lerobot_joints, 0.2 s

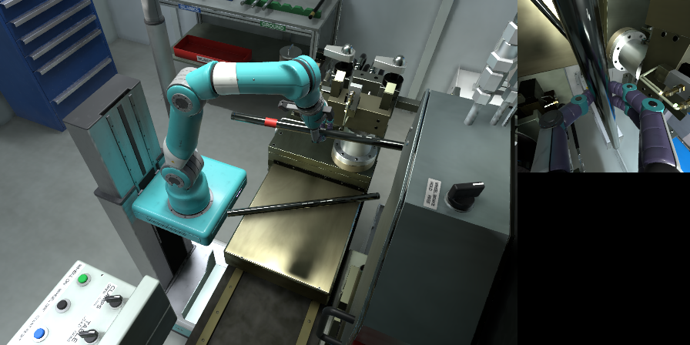R joints -6 7 71 -11 103 -114, 430 126 312, 23 39 -89, -4 92 40, 14, tips 0 -16 122, 10 11 123, -10 15 123. Torso joints 532. Camera 565 -558 949, -27 59 -76, 91 41 -1
{"j1.pos": -6.5, "j2.pos": 7.4, "j3.pos": 70.6, "j4.pos": -10.7, "j5.pos": 103.3, "j6.pos": -114.1, "grip.pos": 14, "thumb_x.pos": 0.0, "thumb_y.pos": -16.0, "thumb_z.pos": 122.2, "index_x.pos": 9.7, "index_y.pos": 11.1, "index_z.pos": 122.7, "middle_x.pos": -9.7, "middle_y.pos": 14.7, "middle_z.pos": 122.9, "t1.pos": 531.7}

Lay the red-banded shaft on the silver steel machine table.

{"j1.pos": -3.9, "j2.pos": 5.4, "j3.pos": 82.1, "j4.pos": -9.1, "j5.pos": 93.9, "j6.pos": -118.8, "grip.pos": 0, "thumb_x.pos": 0.0, "thumb_y.pos": 14.8, "thumb_z.pos": 104.0, "index_x.pos": 9.7, "index_y.pos": -10.2, "index_z.pos": 111.4, "middle_x.pos": -9.7, "middle_y.pos": -9.4, "middle_z.pos": 111.3, "t1.pos": 532.2}
